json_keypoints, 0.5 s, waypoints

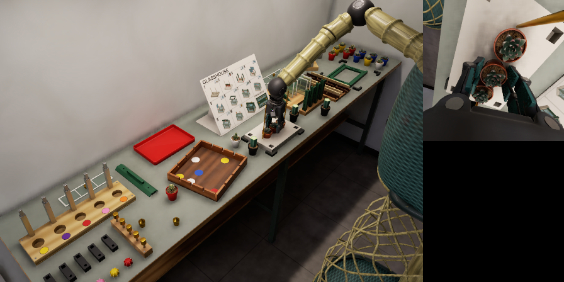R 716 -72 61, 1 -9 -100, 99 16 0, 48. Base. Camera -73 1218 1134, 54 -57 -62, -73 -69 0
{"arm": {"points": [714.2, -61.8, 180.6, 682.5, -77.6, 61.1, 749.3, -67.0, 61.1]}, "base": [0.0, 0.0, 0.000]}

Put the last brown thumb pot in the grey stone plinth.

{"arm": {"points": [715.2, -61.4, 176.3, 676.7, -78.8, 57.1, 755.5, -66.3, 56.5]}}
